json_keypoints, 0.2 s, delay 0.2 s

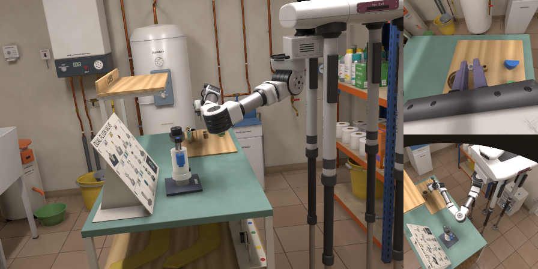R 631 -330 143, 34 -75 -56, -91 -40 -1, 11. Base. Camera 483 1547 572, 8 -96 -28, -99 -5 -10
{"arm": {"points": [590.3, -239.9, 210.8, 645.1, -324.0, 143.2, 616.3, -336.7, 143.0]}, "base": [0.0, 0.0, 0.000]}

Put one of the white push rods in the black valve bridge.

{"arm": {"points": [597.4, -150.9, 254.8, 662.5, -227.2, 187.4, 638.4, -242.3, 187.2]}, "base": [0.0, -0.2, 0.000]}
